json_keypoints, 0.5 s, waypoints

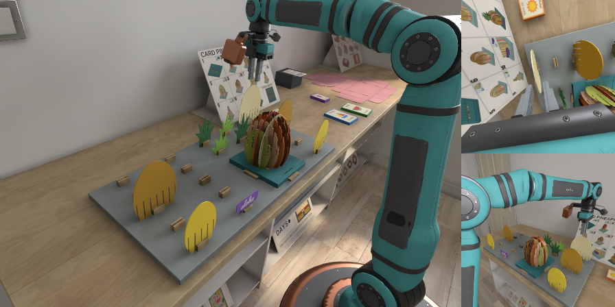R 737 13 206, -1 0 -100, -95 -32 1, 20. Camera -91 628 520, 71 -46 -53, -51 -86 6
{"arm": {"points": [737.4, 13.1, 325.8, 755.5, 19.7, 205.7, 717.7, 7.2, 206.0]}}

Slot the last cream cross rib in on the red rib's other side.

{"arm": {"points": [740.5, 13.7, 297.6, 759.1, 20.1, 177.6, 721.4, 7.5, 177.7]}}
